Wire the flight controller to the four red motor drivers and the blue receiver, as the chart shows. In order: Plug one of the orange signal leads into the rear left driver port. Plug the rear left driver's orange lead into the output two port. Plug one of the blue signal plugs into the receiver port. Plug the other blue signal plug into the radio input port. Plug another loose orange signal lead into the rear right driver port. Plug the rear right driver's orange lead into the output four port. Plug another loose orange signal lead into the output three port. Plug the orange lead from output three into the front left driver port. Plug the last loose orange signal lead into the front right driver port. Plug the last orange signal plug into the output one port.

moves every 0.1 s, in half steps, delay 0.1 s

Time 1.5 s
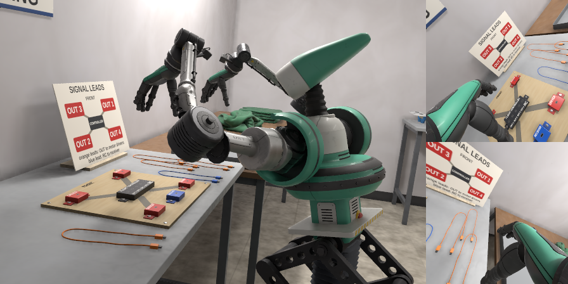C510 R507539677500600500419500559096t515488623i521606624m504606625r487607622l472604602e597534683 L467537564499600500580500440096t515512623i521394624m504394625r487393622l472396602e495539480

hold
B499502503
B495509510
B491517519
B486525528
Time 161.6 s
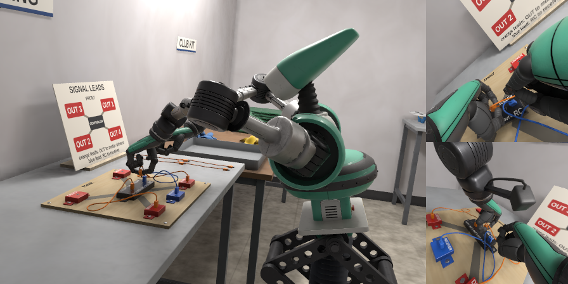C510 R471582590485591460407474476000t526581590i521608623m506544575r490540566l479540559e552523679 L454590573504600493598495480000t519464607i519446609m507455562r490457556l478458550e503524490

L502500506490504491500
L501500502496502495500
hold
L500500500500500500500
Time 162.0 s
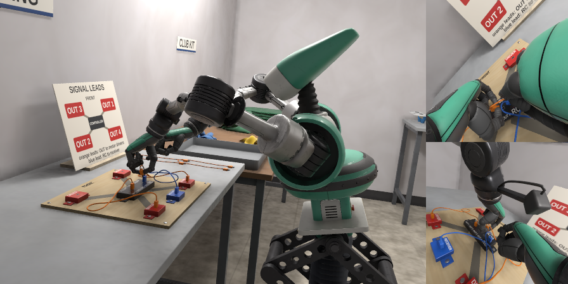C510 R471582590485591460407474476000t526581590i521608623m506544575r490540566l479540559e552523679 L454590574512598485596485477000t519464607i519446609m507455562r490457556l478458550e502522496

hold
hold
hold
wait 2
R498504494 L500504500499498496500
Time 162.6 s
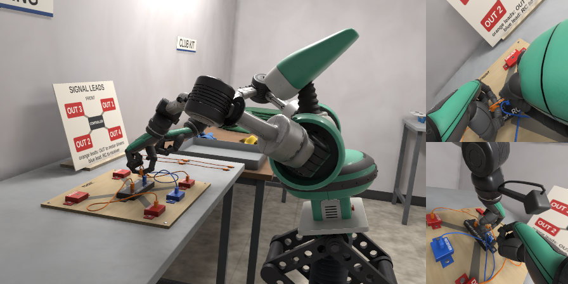C510 R471582590485591460407474476000t526581590i521608623m506544575r490540566l479540559e552523679 L454590574512598485596485477000t519464607i519446609m507455562r490457556l478458550e502522496

R496508484 L499512498496496495500
R494514474502498499500 L499518498497496497500
R492520469 L500520500499496496500
R491520467 L500516500
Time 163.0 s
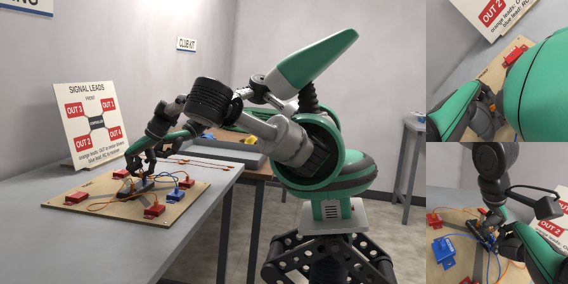C510 R470584586485591461407474475000t526581590i521608623m506544575r490540566l479540559e549524678 L454593574515598484596482480000t519464607i519446609m507455562r490457556l478458550e501523497

R492520469 L500512500
R495520476 L501510502
R498518479 L503508501
R500518483e484508487 L504506505
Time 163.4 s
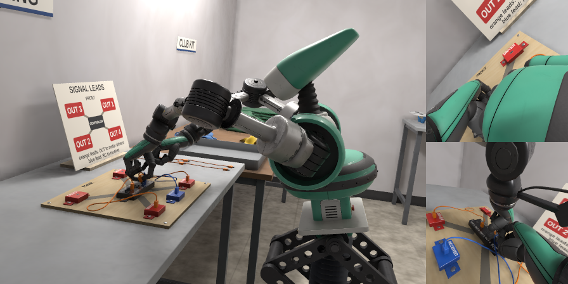C510 R468588581485591461407474475000t526581591i519607624m506544575r490540566l479540559e543527674 L454595573516597484596481481000t519464607i519446609m507455562r490457556l478458550e500524497

R500520485
R502520488
R503520492
R504522494
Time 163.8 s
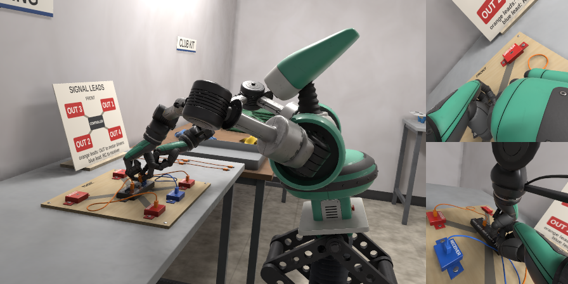C510 R468592579485591460407474476000t526581591i519607623m506544575r490540566l479540559e541530673 L454595573516598485596481480000t519464607i519446609m507455562r490457556l478458550e500525497

R505524496i500494502 L504506505
R505528496i499492503
R505530496i499490504
R505524496
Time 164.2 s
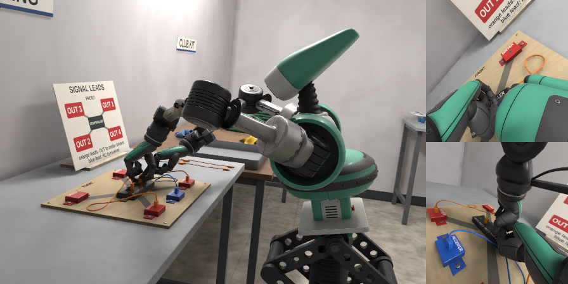C510 R468595579484590460407472475000t526582590i519611622m506544575r490540566l479540559e540534674 L455597574516597484596481480000t518464607i519446610m507455562r490457556l478458550e500525497

R506526498 L501498502498500501500t504475483
hold
hold
Ri498488504
